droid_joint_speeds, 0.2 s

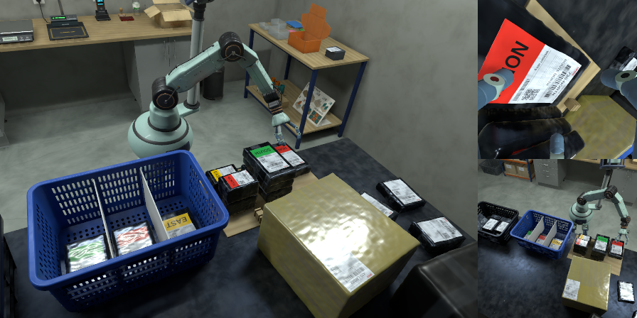R joints -58 42 98 -76 44 126, 418 429 132, 65 -8 -75, 75 -9 66, 104, tips 0 -60 146, 52 30 147, -52 30 147. Torso joints 283. Base. Camera 1164 -757 1104, -52 58 -63, 70 71 8

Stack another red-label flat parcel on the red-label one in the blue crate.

[-0.49, 0.06, 0.09, 0.29, 0.49, 0.56, 0.27, 0.000, 0.000, 0.000, 0.000, 0.000, 0.000, 0.000, 0.000, 0.000, 0.000, 0.000, 0.000, 0.00]
